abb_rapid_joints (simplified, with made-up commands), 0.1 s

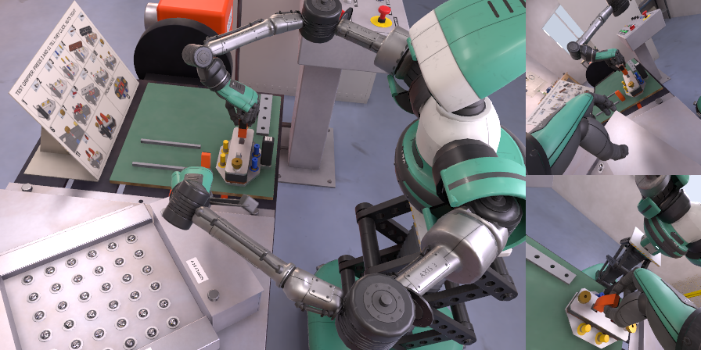R joints 110 33 -105 70 127 -114 -137, 491 -199 134, -4 1 -100, -100 6 4, 8, tips 16 31 124, 16 63 125, 6 45 63, -10 43 56, -22 41 51. L joints 99 47 -83 81 130 -68 -60, 561 117 178, 1 -21 -98, -4 98 -21, 67, tips 15 -6 125, 24 -88 126, 6 -88 125, -10 -40 66, -21 -39 59. Torso joints 201. Base. Camera 480 752 951, -4 -68 -73, -100 -2 7
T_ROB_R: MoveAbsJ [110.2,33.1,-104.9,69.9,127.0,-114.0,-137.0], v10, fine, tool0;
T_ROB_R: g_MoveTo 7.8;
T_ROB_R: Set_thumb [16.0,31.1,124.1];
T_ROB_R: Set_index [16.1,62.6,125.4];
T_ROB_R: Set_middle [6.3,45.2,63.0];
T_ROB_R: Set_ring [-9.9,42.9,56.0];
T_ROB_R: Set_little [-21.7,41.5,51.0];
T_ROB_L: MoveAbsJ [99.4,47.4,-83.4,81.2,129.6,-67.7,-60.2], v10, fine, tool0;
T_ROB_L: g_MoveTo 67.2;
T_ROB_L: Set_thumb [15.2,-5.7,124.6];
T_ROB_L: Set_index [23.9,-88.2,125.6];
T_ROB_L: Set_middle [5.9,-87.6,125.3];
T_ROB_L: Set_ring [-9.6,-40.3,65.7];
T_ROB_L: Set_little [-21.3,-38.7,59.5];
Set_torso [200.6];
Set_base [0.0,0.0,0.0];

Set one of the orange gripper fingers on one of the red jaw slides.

T_ROB_R: MoveAbsJ [109.5,32.3,-104.9,68.4,126.9,-114.5,-137.6], v60, fine, tool0;
T_ROB_R: g_MoveTo 0.0;
T_ROB_R: Set_thumb [18.1,47.3,119.0];
T_ROB_R: Set_index [18.2,46.7,120.1];
T_ROB_R: Set_ring [-10.0,43.1,55.8];
T_ROB_R: Set_little [-21.3,41.5,51.0];
T_ROB_L: MoveAbsJ [99.4,47.5,-83.4,81.2,129.6,-67.6,-60.2], v10, fine, tool0;
T_ROB_L: g_MoveTo 67.6;
T_ROB_L: Set_thumb [15.3,-5.8,124.6];
T_ROB_L: Set_index [23.8,-88.4,125.6];
T_ROB_L: Set_middle [5.9,-87.8,125.3];
T_ROB_L: Set_ring [-9.7,-40.4,65.4];
T_ROB_L: Set_little [-20.9,-38.7,58.9];
